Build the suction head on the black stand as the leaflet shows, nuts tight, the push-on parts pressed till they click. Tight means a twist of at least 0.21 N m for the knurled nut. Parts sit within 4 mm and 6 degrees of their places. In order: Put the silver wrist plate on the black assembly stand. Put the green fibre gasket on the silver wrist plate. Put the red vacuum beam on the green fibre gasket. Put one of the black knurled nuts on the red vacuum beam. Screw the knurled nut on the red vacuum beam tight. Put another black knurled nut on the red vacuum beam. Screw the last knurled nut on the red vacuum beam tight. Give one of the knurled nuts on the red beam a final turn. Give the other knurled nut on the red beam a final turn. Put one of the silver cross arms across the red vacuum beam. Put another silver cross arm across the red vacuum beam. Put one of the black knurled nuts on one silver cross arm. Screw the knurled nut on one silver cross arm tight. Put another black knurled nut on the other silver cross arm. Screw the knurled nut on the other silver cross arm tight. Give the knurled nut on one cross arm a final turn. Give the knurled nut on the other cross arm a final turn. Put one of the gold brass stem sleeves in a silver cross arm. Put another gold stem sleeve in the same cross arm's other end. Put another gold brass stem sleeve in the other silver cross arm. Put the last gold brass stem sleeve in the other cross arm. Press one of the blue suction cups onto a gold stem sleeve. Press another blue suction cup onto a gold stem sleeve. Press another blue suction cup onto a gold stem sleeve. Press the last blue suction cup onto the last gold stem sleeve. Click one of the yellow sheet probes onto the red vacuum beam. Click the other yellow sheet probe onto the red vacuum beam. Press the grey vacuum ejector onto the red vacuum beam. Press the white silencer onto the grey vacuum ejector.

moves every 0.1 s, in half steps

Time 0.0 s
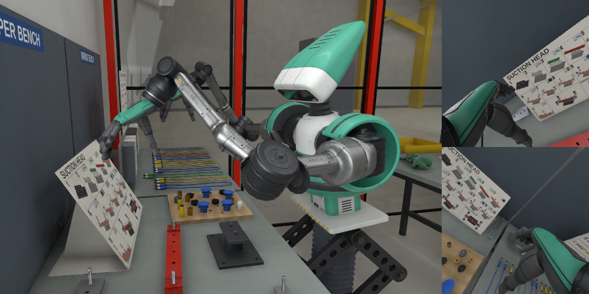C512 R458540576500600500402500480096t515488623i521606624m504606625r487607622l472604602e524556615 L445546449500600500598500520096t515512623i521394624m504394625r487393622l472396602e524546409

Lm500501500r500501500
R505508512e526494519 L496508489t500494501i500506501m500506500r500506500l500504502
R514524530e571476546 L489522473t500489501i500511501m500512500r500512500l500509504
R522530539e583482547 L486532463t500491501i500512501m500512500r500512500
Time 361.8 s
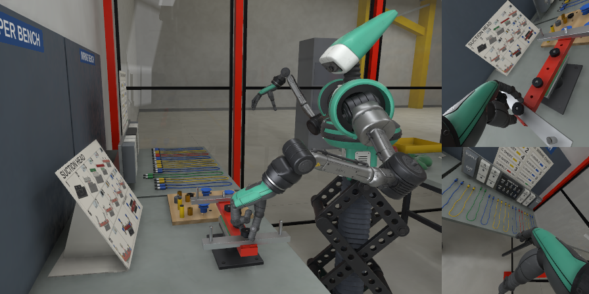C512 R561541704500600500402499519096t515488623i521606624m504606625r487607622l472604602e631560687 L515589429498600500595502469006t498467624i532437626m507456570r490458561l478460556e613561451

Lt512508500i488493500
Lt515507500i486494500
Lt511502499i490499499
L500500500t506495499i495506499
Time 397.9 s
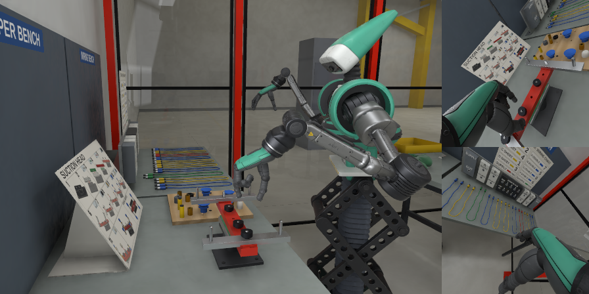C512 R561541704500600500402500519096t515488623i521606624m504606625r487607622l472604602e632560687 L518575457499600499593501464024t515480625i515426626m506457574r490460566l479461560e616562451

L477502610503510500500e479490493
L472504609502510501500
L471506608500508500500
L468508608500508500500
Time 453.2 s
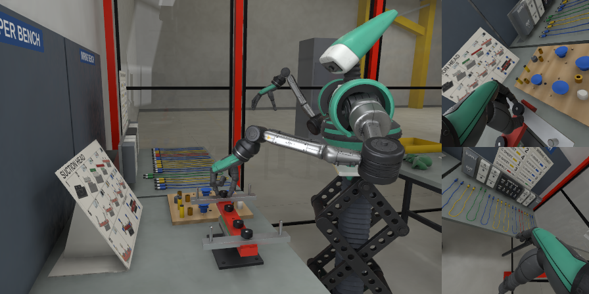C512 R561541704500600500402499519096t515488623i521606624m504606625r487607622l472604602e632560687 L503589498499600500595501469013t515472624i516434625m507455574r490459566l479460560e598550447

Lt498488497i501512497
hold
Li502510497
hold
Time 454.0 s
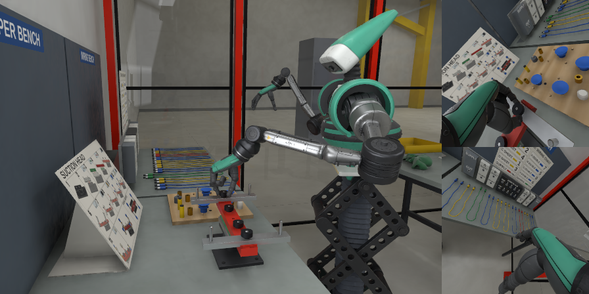C512 R561541704500600500402499519096t515488623i521606624m504606625r487607622l472604602e632560687 L503590498499600500595501469011t512471624i518435625m507455574r490459566l479460560e598550447

hold
Lt502490498i501509498
Lt501496499i501503499
Lt499504500i501496500
Lt499506500i501494500
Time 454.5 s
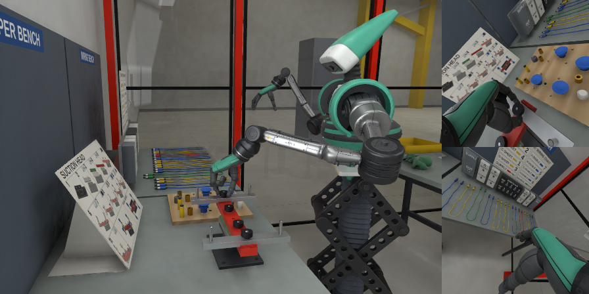C512 R561541704500600500402499519096t515488623i521606624m504606625r487607622l472604602e632560687 L503589498499600500595501469012t511472624i519434625m507455574r490459566l479460560e598550447

Lt500505500i500495500
Lt502503500i498497500
Lt503501500i496499500
Lt503501500
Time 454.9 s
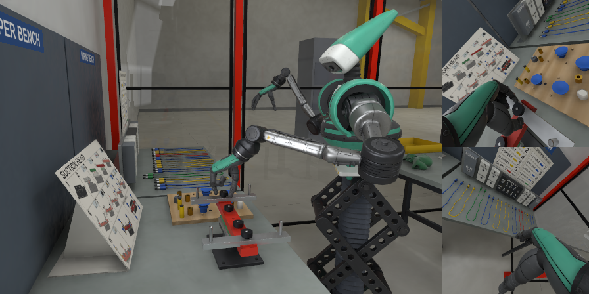C512 R561541704500600500402499519096t515488623i521606624m504606625r487607622l472604602e632560687 L503589498499600500595501469020t512477624i517428625m507455574r490459566l479460560e598550447

Lt499500500i501500500
Lt501501500i499500500m499501500r500501500
Ll500501500
Lt502498500i498501500
Lt501495500i499504500
Li500505500
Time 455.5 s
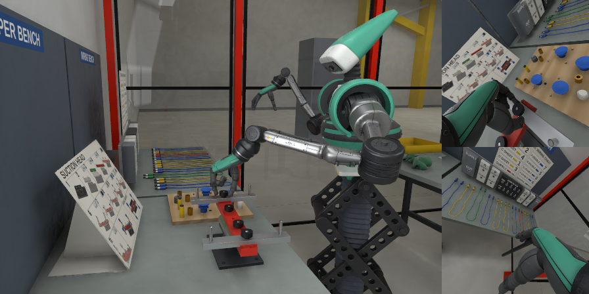C512 R561541704500600500402499519096t515488623i521606624m504606625r487607622l472604602e632560687 L503589498499600500595501469016t515475624i515430625m506457574r490460566l479461560e598550447

Lt500496500i500505500
Lt500497500i500505500
Lt500499500i500505500
Li500503499l500500499
Lt501494499i501507498m500500498r500500498l500500498
Lt501490497i501510497m500500497r500500497l501500497
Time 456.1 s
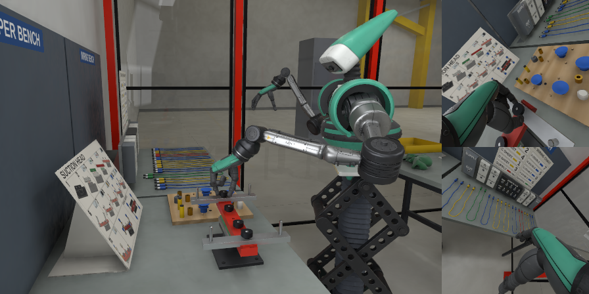C512 R561541704500600500402499519096t515488623i521606624m504606625r487607622l472604602e632560687 L503589498499600500595501469012t515473624i515434625m506456573r490460565l479461559e598550447

Lm500500497r500500497
Lt501490498m500500497r500500497l501500497
Li502510498m500500497r500500497
Lm500500497r500500497l500500498
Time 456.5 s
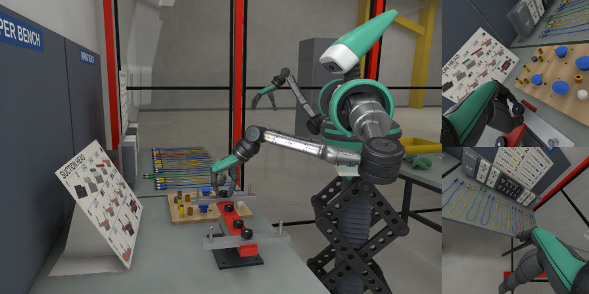C512 R561541704500600500402499519096t515488623i521606624m504606625r487607622l472604602e632560687 L503589498499600500595501469012t515472624i515434625m506456569r491460561l479461555e598550447

Lm500500497r500500497l500500498
hold
Li501510497m500500497r500499497l500499498
hold
Lm500500497r499499498l500499498
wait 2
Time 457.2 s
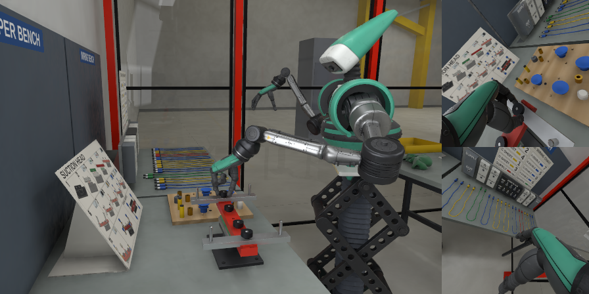C512 R561541704500600500402499519096t515488623i521606624m504606625r487607622l472604602e632560687 L503589498499600500595501469012t515472624i515434625m506456563r490459556l478459551e598550447

Lm500499499r500498499l500499499
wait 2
Lt501494499i501506499m500501501r500501501l500501501
Lt500504500i500496500m500501503r500501502l500501502
Lt500505500i500495500r500501503l501501502
Li499496500m500500503l501500502
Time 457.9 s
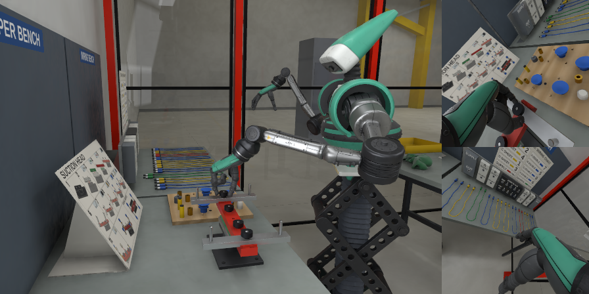C512 R561541704500600500402499519096t515488623i521606624m504606625r487607622l472604602e632560687 L503589498499600500595501469017t515476624i515431625m506456565r490459558l478460553e598550447

Lt501502500r500501502l501500502
Lt502500500m500500502r500501502
Lt502499500i500501500l500500501
Lt501495499i500505499m500500502r500500501l500500501
Lt500489498i501511498r500500501
Lt500486498i502515498
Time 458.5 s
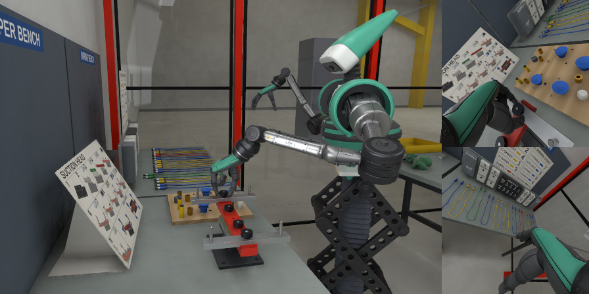C512 R561541704500600500402499519096t515488623i521606624m504606625r487607622l472604602e632560687 L503589498499600500595501469013t517473624i515433625m506457568r490459561l478460555e598550447

Lt497488498i502513498l500500501
Lr500500501
Lt496488497i503512496m500500501
Lt496487497i505513496
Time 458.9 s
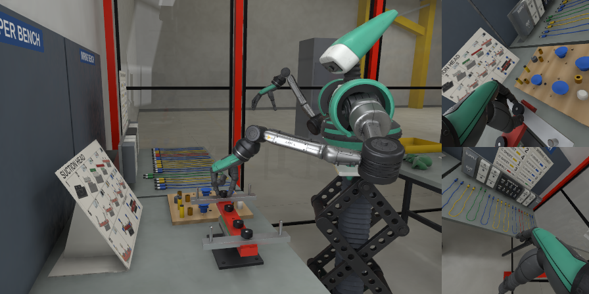C512 R561541704500600500402499519096t515488623i521606624m504606625r487607622l472604602e632560687 L503589499499600500595501469011t514472624i516434626m506457569r490459562l478460556e598550447

Lt495486497i505513496
Lt496485497i505514496
Lt497484497i503515496
Lt499484498i502515496
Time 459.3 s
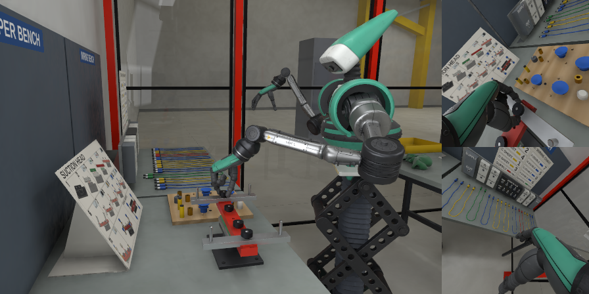C512 R561541704500600500402499519096t515488623i521606624m504606625r487607622l472604602e632560687 L503589498499600500595501469008t506469624i525436626m506457569r490459562l478460556e598550447

Lt500484498i499515496
Lt496497500i503503500
Lt495501500i504500500
Lt495502500i503499500
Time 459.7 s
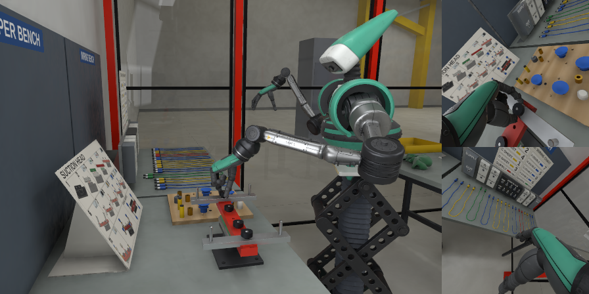C512 R561541704500600500402499519096t515488623i521606624m504606625r487607622l472604602e632560687 L503589498499600500595501469003t500466624i530439626m506457569r490459562l478460556e598550447

Lt500505500i499496500
Lt508508500i492493500
Lt516509500i486492500
Lt516506500i485495500
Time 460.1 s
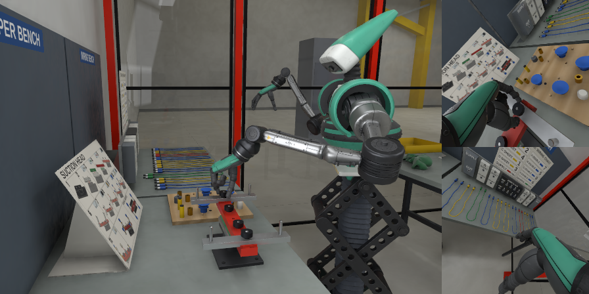C512 R561541704500600500402499519096t515488623i521606624m504606625r487607622l472604602e631560687 L503589498499600500595501469014t506473625i524432626m506457569r490459562l478460556e598550447

Lt510500499i491501499
Lt504492498i497508498
Lt501487498i501513498
Lt498487498i502514498
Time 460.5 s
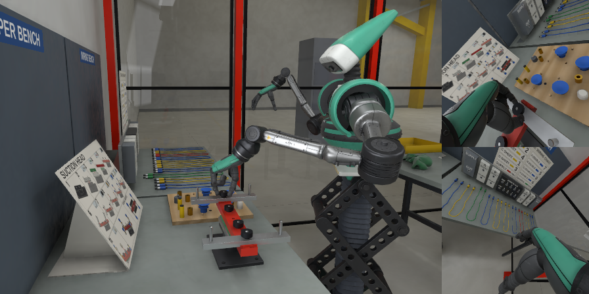C512 R561541704500600500402499519096t515488623i521606624m504606625r487607622l472604602e632560687 L503590498499600500595501469013t516473624i515433625m506457569r490459562l478460556e598550447

Li502513497
Lt498488497i503513497
Lt497487497i504513496
Lt496486497i505513496
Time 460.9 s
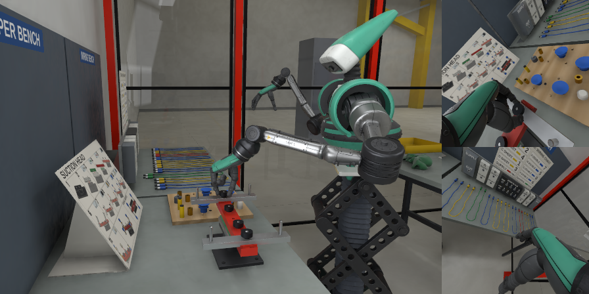C512 R561541704500600500402499519096t515488623i521606624m504606625r487607622l472604602e632560687 L503589498499600500595501469011t514472625i516434626m506457569r490459562l478460556e598550447

Lt496485497i505514496
Lt496484497i504515496m500500501
Lt498484497i502516496
Lt500484498
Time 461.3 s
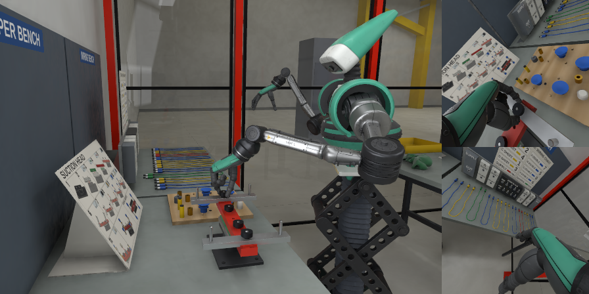C512 R561541704500600500402499519096t515488623i521606624m504606625r487607622l472604602e632560687 L503589498499600500595501469008t505469625i526436626m506457570r490459562l478460556e598550447

Lt496496500i502505500
Lt496499500i503502500
Lt495502500i504500499
Lt498503500i501498499
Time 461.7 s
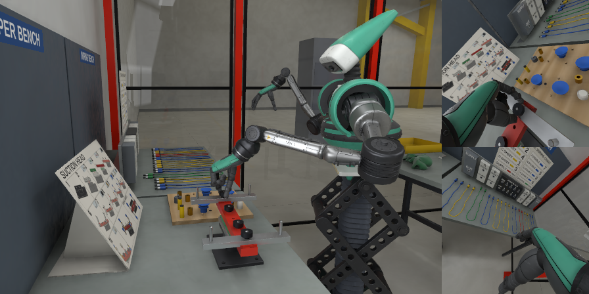C512 R561541704500600500402499519096t515488623i521606624m504606625r487607622l472604602e632560687 L503589498499600500595501469004t499466624i531438626m506457570r490459562l478460556e598550447

Lt505507500i495494500
Lt513508500i488492500
L500500500t517507500i485494500
Lt513503499i489499499
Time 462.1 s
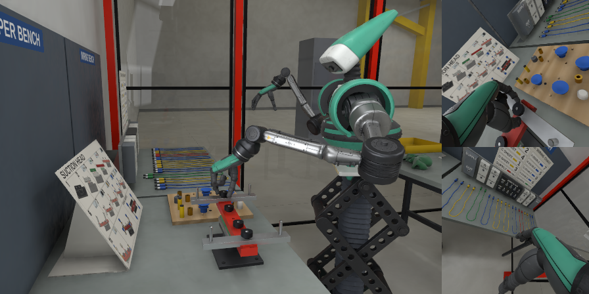C512 R561541704500600500402499519096t515488623i521606624m504606625r487607622l472604602e632560687 L503590498499600500595501469016t510474625i520431626m506457570r490459562l478460556e598550447

Lt506496499i495505499
Lt502489498i500511498
Lt501486498i502514498
Lt498488497
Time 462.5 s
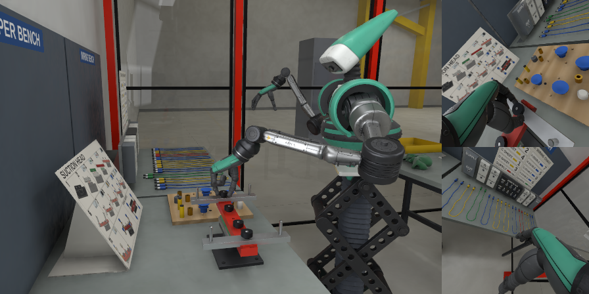C512 R561541704500600500402499519096t515488623i521606624m504606625r487607622l472604602e632560687 L503590498499600500595501469012t516472624i515433625m506457570r490459562l478460556e598550447

Lt497488497i502513497
Lt497487497i503513496
Lt496487497i504514496
Lt496485497i505514496
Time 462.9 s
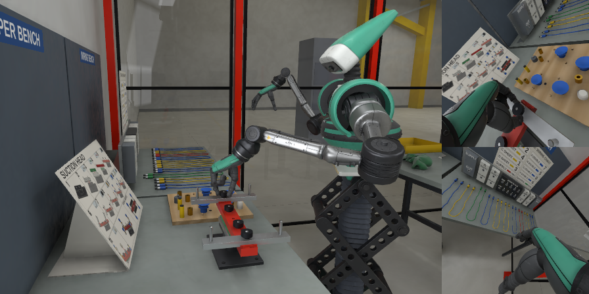C512 R561541704500600500402499519096t515488623i521606624m504606625r487607622l472604602e632560687 L503590498499600500595501469012t512472625i518434626m506457570r490459562l478460556e598550447

Lt496484497i505515496
Lt497484497i503515496
Lt500484498i501516496
Lt502485498i499515496
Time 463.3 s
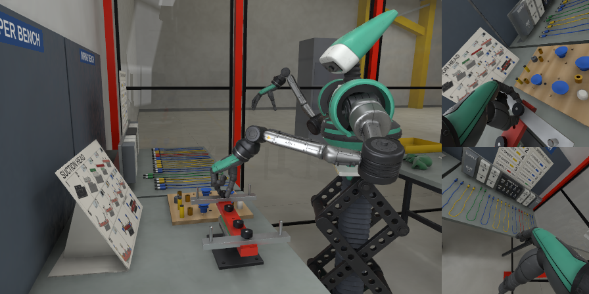C512 R561541704500600500402499519096t515488623i521606624m504606625r487607622l472604602e632560687 L503590498499600500595501469005t503467624i527438626m506457570r490459562l478460556e598550447

Lt497498500i503503500
Lt496501500i504499500
Lt497503500i503498500
Lt502505500i498495500
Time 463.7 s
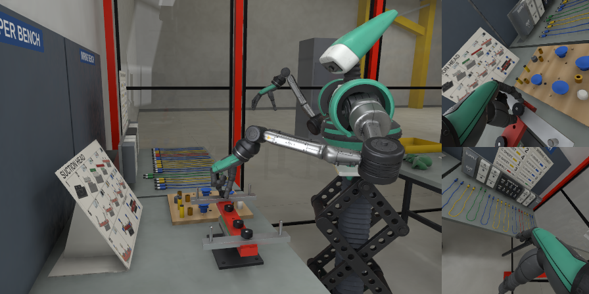C512 R561541704500600500402499519096t515488623i521606624m504606625r487607622l472604602e632560687 L503590498499600500595501469005t498467624i532438626m506457570r490459562l478460556e598550447

Lt509508500i490492500
Lt515508500i485493500
Lt514506500i486496500
Lt509499499i493502499
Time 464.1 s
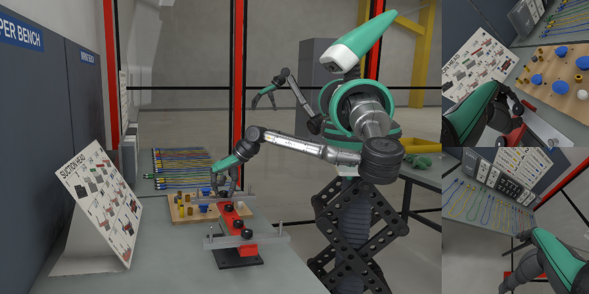C512 R561541704500600500402499519096t515488623i521606624m504606625r487607622l472604602e631560687 L503590498499600500595501469017t513475624i517430626m506457570r490459562l478460556e598550447

Lt504491498i498509498
Lt501486497i501514497
Lt498487498i502513498
hold
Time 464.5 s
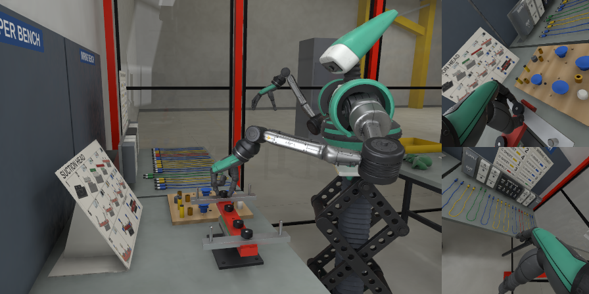C512 R561541704500600500402499519096t515488623i521606624m504606625r487607622l472604602e632560687 L503590498499600500595501469011t516472624i515434625m506457570r490459562l478460556e598550447

Lt497488498i503512497
Lt497487497i504513496
Lt496486497i504513496
Lt496485497i504514496
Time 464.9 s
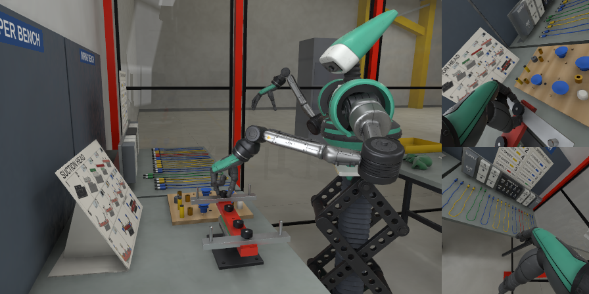C512 R561541704500600500402499519096t515488623i521606624m504606625r487607622l472604602e632560687 L503590498499600500595501469010t510471624i519435626m506457570r490459562l478460556e598550447

Lt498484497i504514496
Lt499484498i503515497
Lt500485498i500515496
Lt496497500i503503500
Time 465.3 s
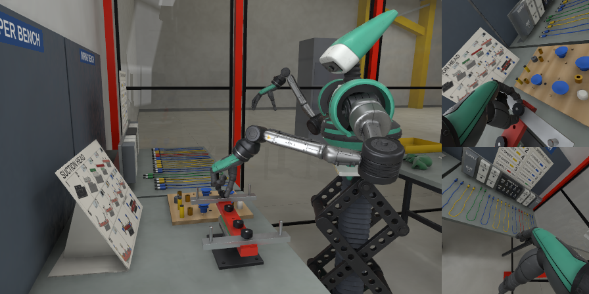C512 R561541704500600500402499519096t515488623i521606624m504606625r487607622l472604602e632560687 L503589498499600500595501469003t503466625i528439626m506457570r490459562l478460556e598550447

Lt495500500i503500500
Lt495502500i504499500
Lt499504499i501497499
Lt506507499i494493499
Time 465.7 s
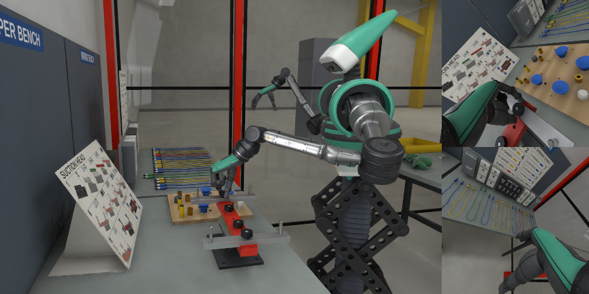C512 R561541704500600500402499519096t515488623i521606624m504606625r487607622l472604602e631560687 L503590498499600500595501469005t498467625i532439626m506457570r490459562l478460556e598550447

Lt514509500i487492500
Lt516507500i484494500
Lt512502500i490499500
Lt505494499i496506499
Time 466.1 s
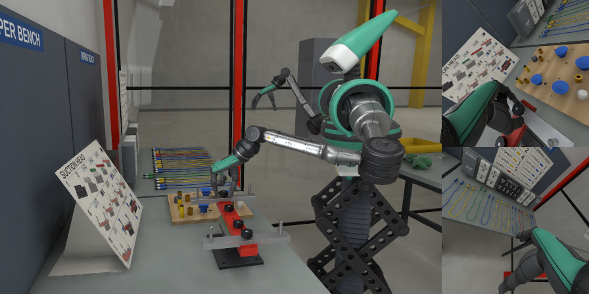C512 R561541704500600500402499519096t515488623i521606624m504606625r487607622l472604602e632560687 L503590498499600500595501469017t515475624i516430625m506457570r490459562l478460556e598550447

Lt502488498i501513498
Lt501486497i502514497
Lt498488497
Lt497488497i502512497
